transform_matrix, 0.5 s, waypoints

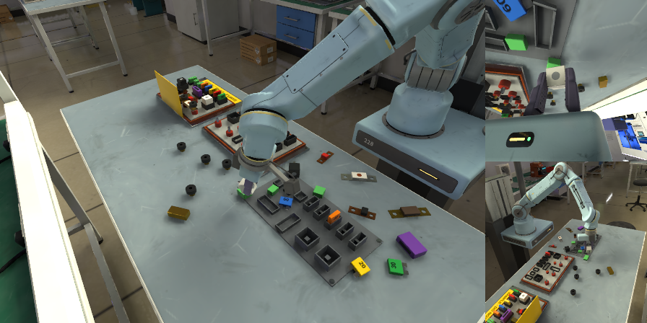R 621 -58 66, 10 -17 -98, 88 48 1, 27. Base. Camera 871 320 533, -41 -64 -65, -81 58 -6
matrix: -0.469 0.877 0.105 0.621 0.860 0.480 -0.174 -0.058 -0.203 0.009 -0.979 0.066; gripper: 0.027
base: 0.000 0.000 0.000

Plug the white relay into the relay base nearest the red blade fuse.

matrix: -0.259 0.961 -0.096 0.548 0.895 0.276 0.350 -0.112 0.363 0.005 -0.932 0.084; gripper: 0.000
